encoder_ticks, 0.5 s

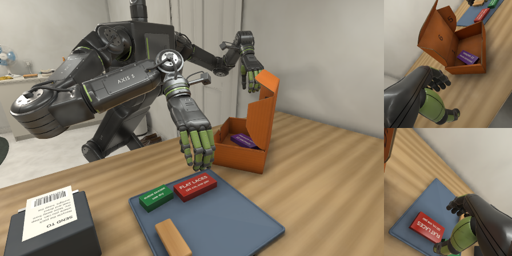R joints 28 62 -29 129 33 -101 68, 419 -349 103, -4 -9 -99, 87 -50 1, 77, tips 15 0 124, 21 93 125, 4 93 126, -13 93 122, -27 91 108. L joints 48 49 -34 120 75 -83 1, 429 165 167, 0 0 -100, -60 80 0, 53, tips 15 -13 125, 21 -81 126, 4 -81 125, -12 -82 121, -27 -84 109. Torso joints 373. Base. Camera 610 -737 349, -42 83 -38, 90 44 -3
2371,2752,1719,3511,2423,894,2816,77,15,0,124,21,93,125,4,93,126,-13,93,122,-27,91,108,2593,2609,1661,3419,2902,1098,2061,53,15,-13,125,21,-81,126,4,-81,125,-12,-82,121,-27,-84,109,373,0,0,2048

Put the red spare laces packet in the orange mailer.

2368,2752,1718,3507,2413,890,2827,77,15,0,124,21,92,125,4,93,126,-13,93,122,-28,94,107,2593,2609,1661,3419,2902,1098,2061,53,14,-13,125,21,-81,126,4,-81,125,-12,-82,121,-27,-84,110,373,0,0,2048
